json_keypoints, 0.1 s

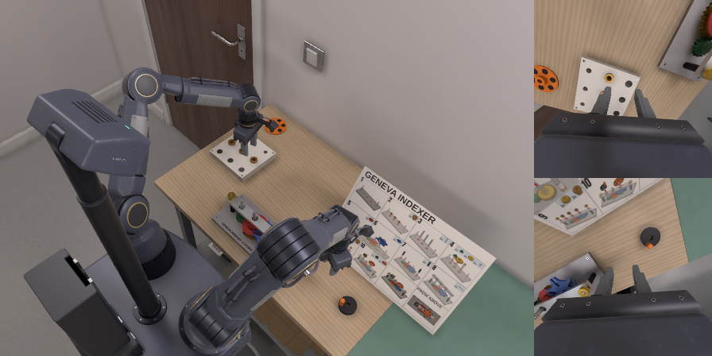R 405 -260 142, 0 0 -100, -38 -93 0, 34. L 539 221 141, 0 0 -100, -97 -26 0, 42. Base. Camera -132 -559 1292, 43 44 -79, 72 -69 0
{"right": {"points": [404.7, -260.5, 261.8, 414.8, -235.4, 141.9, 394.5, -285.0, 141.8]}, "left": {"points": [539.3, 221.2, 260.8, 509.0, 213.0, 140.9, 568.8, 229.0, 140.7]}, "base": [0.0, 0.0, 0.000]}

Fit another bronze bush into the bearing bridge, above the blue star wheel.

{"right": {"points": [404.2, -260.0, 261.2, 414.5, -235.3, 141.2, 394.1, -284.8, 141.2]}, "left": {"points": [567.7, 236.8, 228.9, 538.8, 226.6, 108.8, 597.0, 247.9, 109.0]}, "base": [0.0, -0.1, 0.000]}
